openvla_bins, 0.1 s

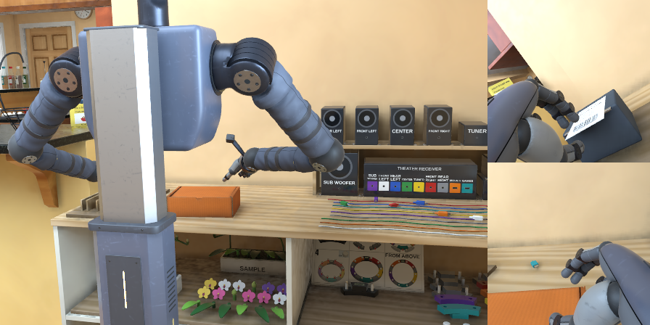R -49 41 1800, -60 55 59, 41 -42 81, 46, tips 15 16 124, 24 77 125, 6 78 125, -9 40 66, -21 39 59. L -460 49 1964, 13 54 83, -8 84 -54, 23, tips 15 -28 124, 24 -66 126, 6 -66 125, -10 -40 66, -21 -39 60. Base. Camera 479, -3 -98 -17

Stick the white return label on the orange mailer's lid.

128 128 128 128 128 128 124 128 128 128 128 128 128 128 128 128 128 128 128 128 128 128 131 131 138 128 128 128 61 128 128 128 128 128 128 128 128 128 128 128 128 128 128 128 128 128 128
